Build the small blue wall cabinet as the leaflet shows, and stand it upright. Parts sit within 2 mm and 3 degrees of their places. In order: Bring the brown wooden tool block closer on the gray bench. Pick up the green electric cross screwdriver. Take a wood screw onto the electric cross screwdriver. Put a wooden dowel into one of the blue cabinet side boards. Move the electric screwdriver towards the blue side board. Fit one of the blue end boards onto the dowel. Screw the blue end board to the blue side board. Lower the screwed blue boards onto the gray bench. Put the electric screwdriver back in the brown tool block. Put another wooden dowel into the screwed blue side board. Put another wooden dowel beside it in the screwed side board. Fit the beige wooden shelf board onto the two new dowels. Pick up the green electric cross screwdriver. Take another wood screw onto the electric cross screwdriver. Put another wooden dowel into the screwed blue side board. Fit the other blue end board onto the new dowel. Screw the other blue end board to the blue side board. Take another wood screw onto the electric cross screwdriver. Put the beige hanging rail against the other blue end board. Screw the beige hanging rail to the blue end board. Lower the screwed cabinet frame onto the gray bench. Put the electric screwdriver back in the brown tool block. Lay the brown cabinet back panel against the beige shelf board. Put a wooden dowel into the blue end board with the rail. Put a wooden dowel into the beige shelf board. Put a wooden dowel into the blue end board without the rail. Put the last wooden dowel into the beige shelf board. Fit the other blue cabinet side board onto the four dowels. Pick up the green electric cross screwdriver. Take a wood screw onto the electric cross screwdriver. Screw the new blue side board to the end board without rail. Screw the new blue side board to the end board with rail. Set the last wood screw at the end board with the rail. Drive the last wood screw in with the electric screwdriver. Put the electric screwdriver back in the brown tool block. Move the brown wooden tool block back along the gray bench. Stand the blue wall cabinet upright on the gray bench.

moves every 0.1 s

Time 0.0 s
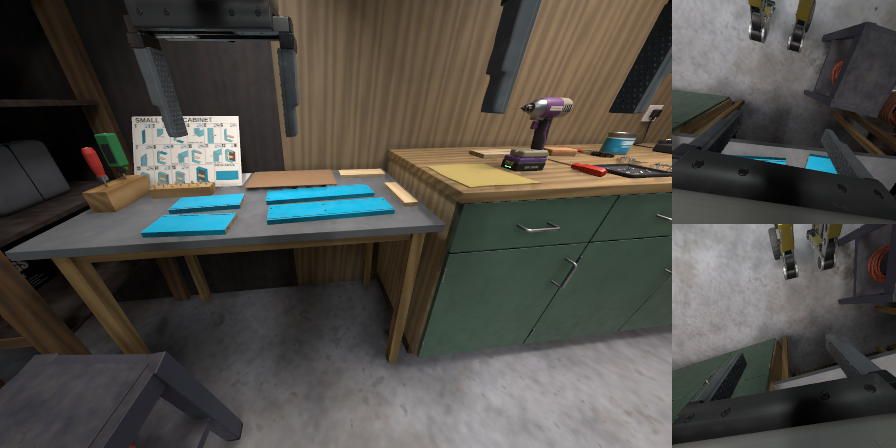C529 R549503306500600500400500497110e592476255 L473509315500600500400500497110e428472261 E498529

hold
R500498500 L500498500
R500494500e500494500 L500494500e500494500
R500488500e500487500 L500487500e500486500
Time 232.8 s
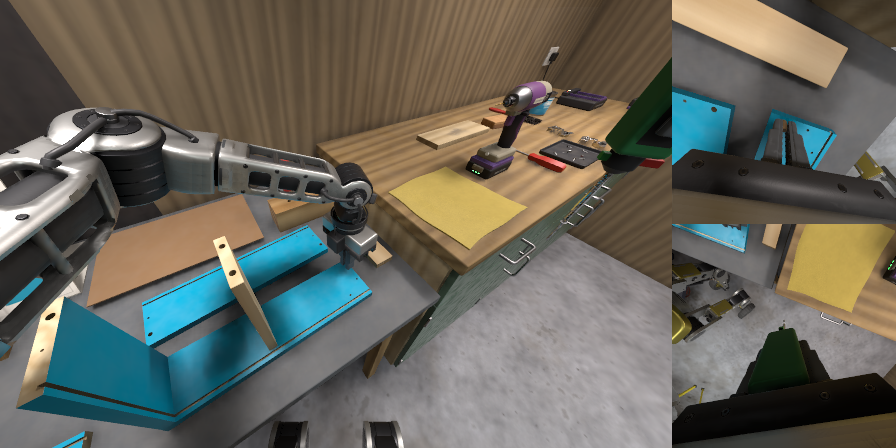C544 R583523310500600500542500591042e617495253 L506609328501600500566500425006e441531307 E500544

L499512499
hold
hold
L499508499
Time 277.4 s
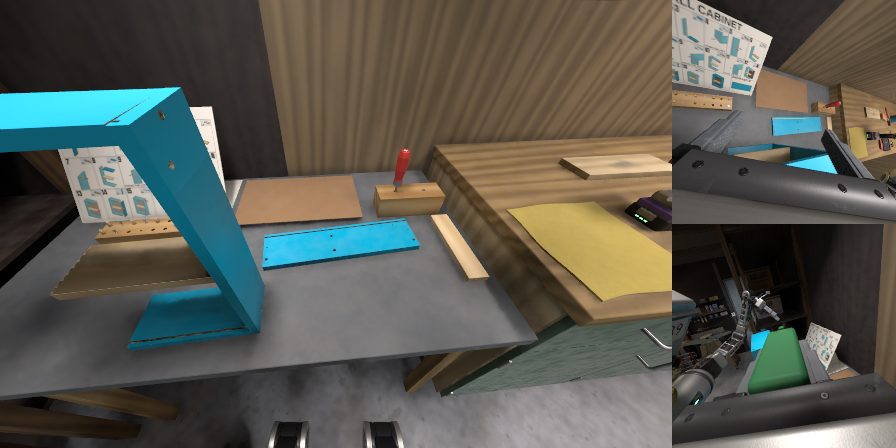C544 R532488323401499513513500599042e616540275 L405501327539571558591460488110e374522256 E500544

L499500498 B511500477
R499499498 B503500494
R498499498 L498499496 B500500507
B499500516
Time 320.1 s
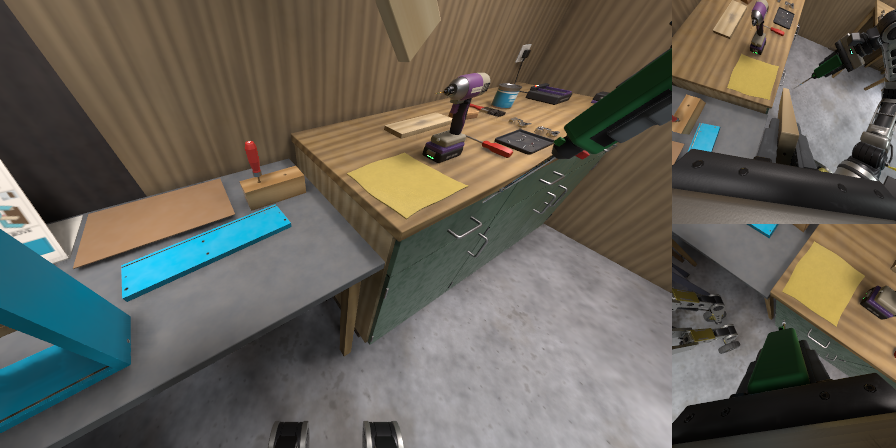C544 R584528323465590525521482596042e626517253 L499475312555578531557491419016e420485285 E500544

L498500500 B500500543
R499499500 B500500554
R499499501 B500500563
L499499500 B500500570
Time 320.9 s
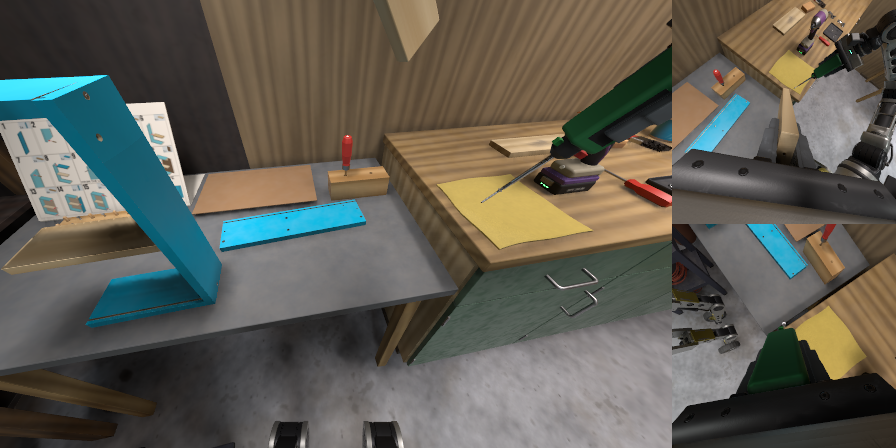C544 R584528324465590525521482596042e626517254 L498475312555578531557491419016e420485285 E500544

B500500569
B500500562
B500500552
B500500541
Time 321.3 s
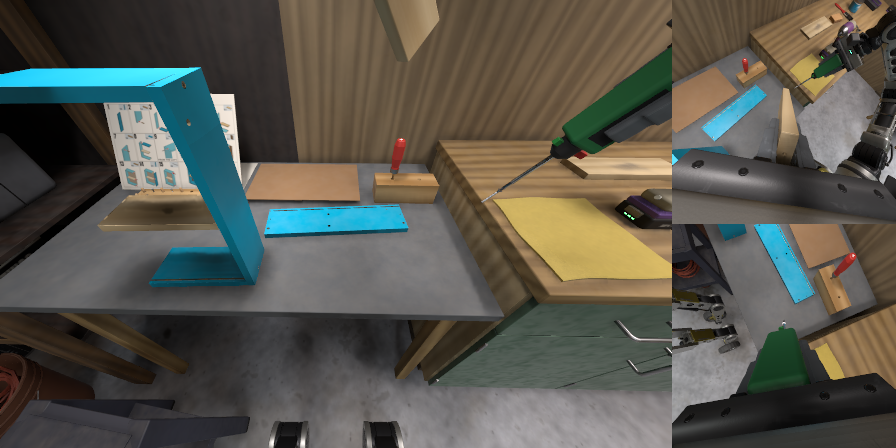C544 R584528324465590525521482596042e626517254 L498475312555578531557491419016e420485285 E500544

R501499499 B500500530
B500500517
R501499498 L501500499
hold
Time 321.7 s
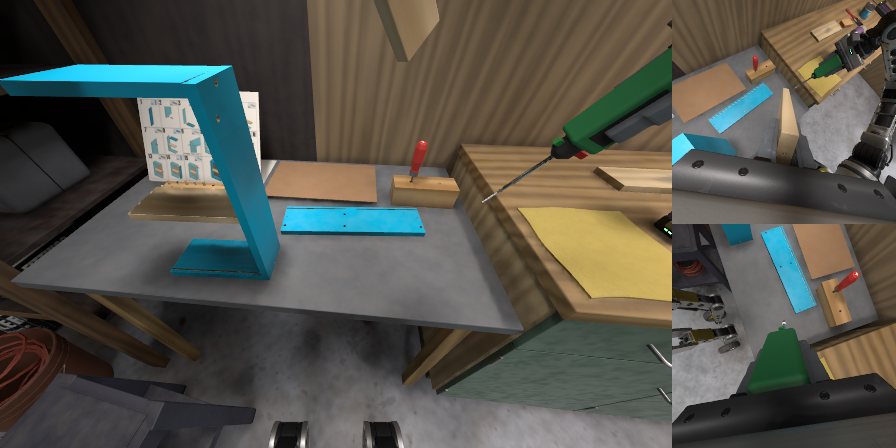C544 R584528323465590525521482596042e626517253 L498475312555578531557491419016e420485285 E500544

R501498499
L500499500
hold
R500499500
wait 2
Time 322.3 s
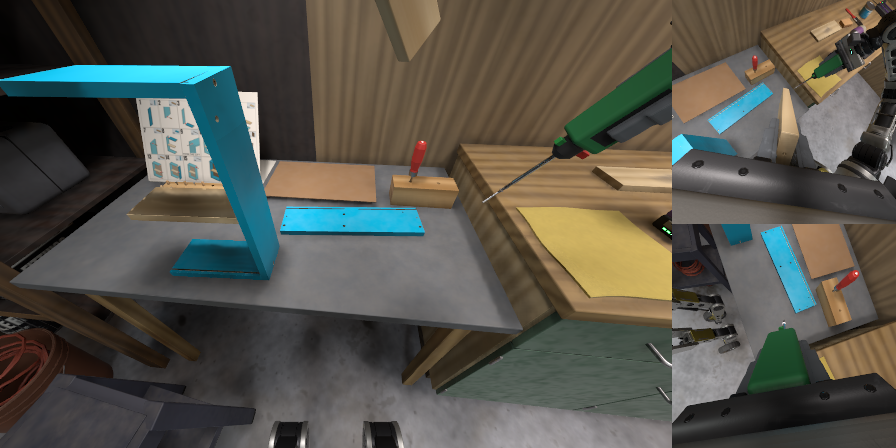C544 R584528323465590525521482596042e626517253 L499475312555578531557491419016e420485285 E500544

R494488500503494501500 L495498492500499499500
R488476500506486503500 L488496485498498498500
R479463500510478505500 L478497482493493493500
R473457500513472506500 L471500485487488487500
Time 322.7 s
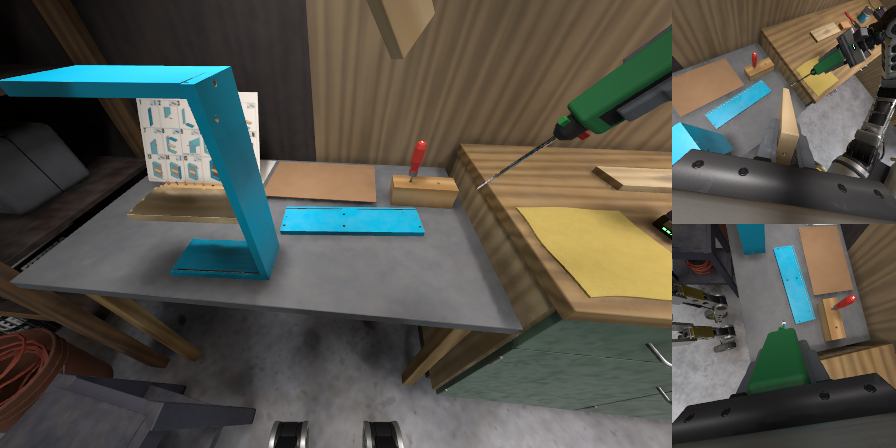C544 R579519324456587525504474597042e624515256 L494474307557576530561485422016e414486283 E500544

R469457501516470506500 L468503489483485483500
R467462501518471506500 L468505492480483481500
R467468501519472507500 L468507494478483481500
R466473501520473508500e494495509 L466509495477484482500
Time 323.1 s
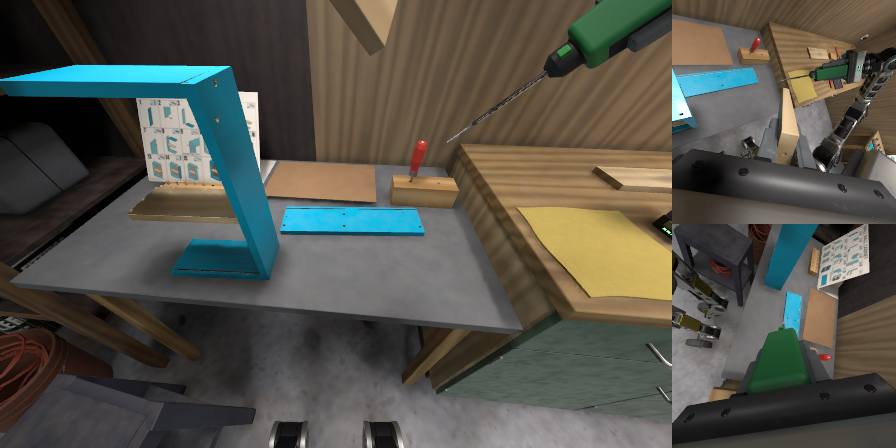C544 R566502324439576522468450580042e620510263 L480476304570567525568449448016e398496279 E500544

R466478501521474508500 L464510496476485482500
R465482500523475507500 L462512497475486483500
R464489500524477508500 L460514498474487483500
R465494501525478508500 L458516498474487484500
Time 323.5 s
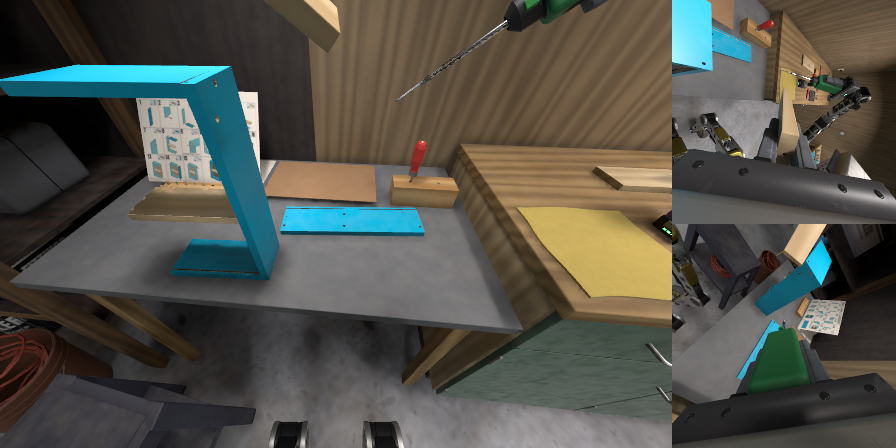C544 R551495324423561519451424543042e618511267 L464482302581555519558419486016e383510269 E500544

R466499501526479509500 L457518499473488484500
R465504500527480509500 L457520500472490485500
R466510500528482509500e502517504 L457523501471491485500
R467514500529483509500e501518505 L457525502471492486500
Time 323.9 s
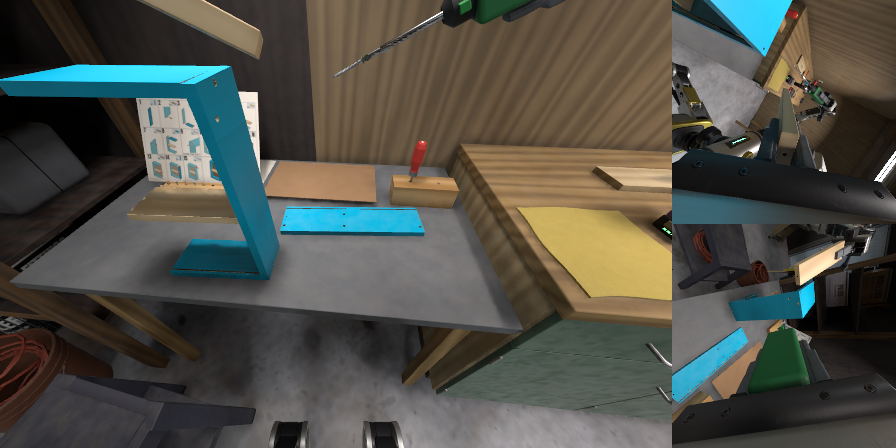C544 R537496324412545516455411501042e619517270 L448489302589543513539411525016e374523254 E500544

R468520500530485510500e502521503 L456528503471493486500
R468525501530486510500e501527505 L457530505470494487500
R470531501530488511500e499531507 L459533506469495487500
R471536501531489511500e497533506 L460535507469497488500
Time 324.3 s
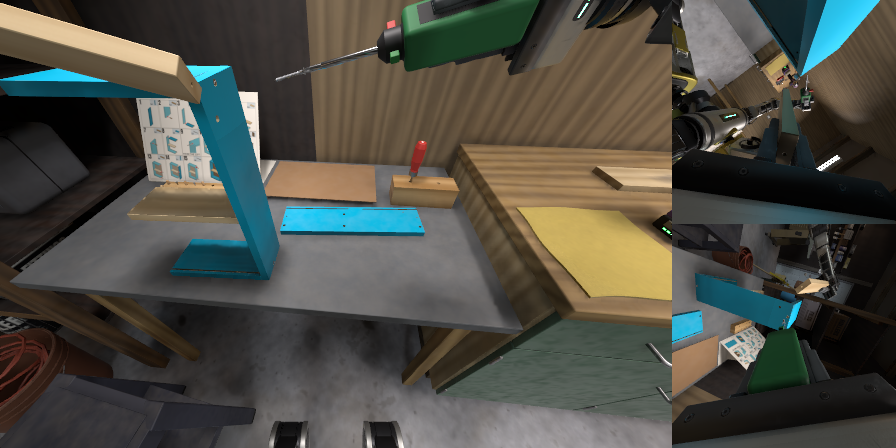C544 R522507325403523510475418449042e619528272 L427503304596526506515430569016e370528240 E500544

R474540500531491511500 L461538508469498489500
R476541499529493510500 L463541509469499489500
R482534499523496508500 L466544510469500489500
R488525500517498506500e490535503 L470545512469502490500
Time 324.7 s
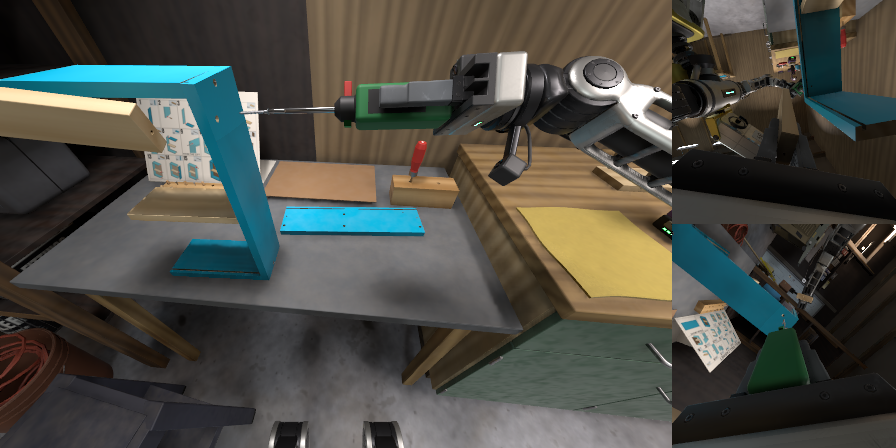C544 R511524325400505505493443418042e616544274 L411521307599510499504467594016e370530238 E500544

R494513500509499503500e493522502 L478541515472502492500
R498505500503499501500 L489532519478502494500
L503515524488502497500
L515501528495501499500
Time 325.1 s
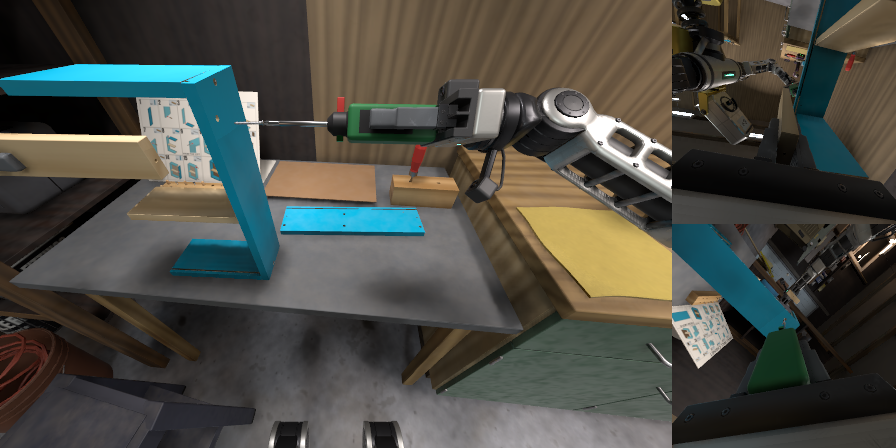C544 R510527325400501504495450414042e614550275 L405534314600500495505497600016e372534249 E500544

R501499500 L521492530
L519488529e508496526
L514488523e508496522
L509489516
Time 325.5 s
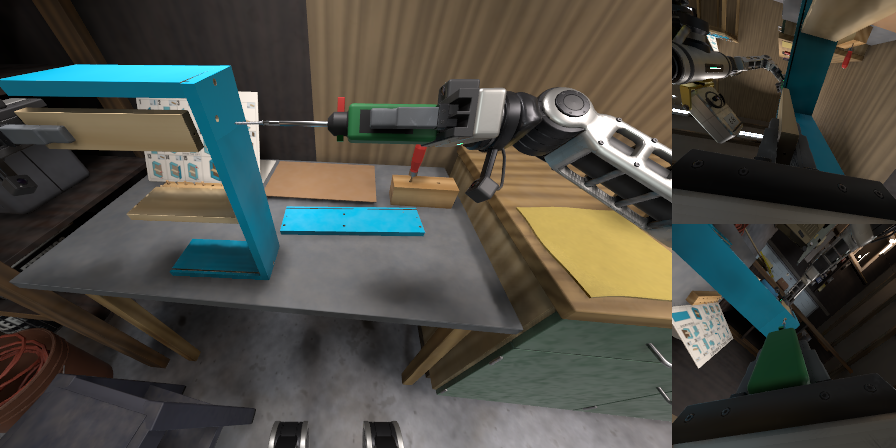C544 R510527325400501504495450414042e614550275 L412531326600500494506499600016e375534260 E500544

L504494508
hold
L500499500
hold
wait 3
